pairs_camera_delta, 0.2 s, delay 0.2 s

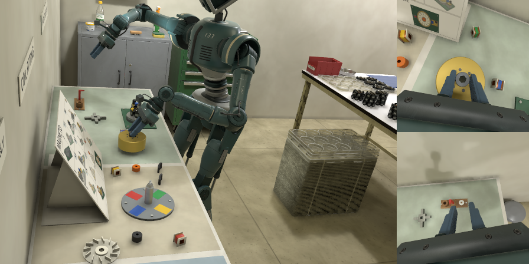R -518 -382 1966, -66 74 9, -40 -45 79, 26. L -266 -1 1609, -66 74 13, -35 -45 82, 30. Base. Camera 1649, 14 -90 -42

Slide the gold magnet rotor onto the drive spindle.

R: position x=+1 y=-1 z=+1 rotation rx=-0.1 ry=+0.0 rz=+0.0 | L: position x=+4 y=-97 z=+34 rotation rx=-0.3 ry=-1.0 rz=+0.3 grip=-30 | base forward=+0 left=+0 turn_left=+0.0
